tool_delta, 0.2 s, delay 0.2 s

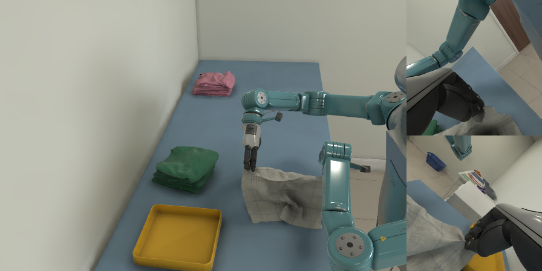R 123 779 1088, -6 98 -21, -25 -22 -94, 0, tips 14 38 124, 21 50 125, 4 49 125. L 354 780 1039, 2 98 22, -12 22 -97, 0, tips 13 -39 124, 21 -46 124, 8 -49 124. Base. Camera 966, -2 52 86, 100 4 0

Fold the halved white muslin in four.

R488498445484499502500t506535482i497477487m501489494 L501472452514500501501t507466483i497520488m498509496 B500500500
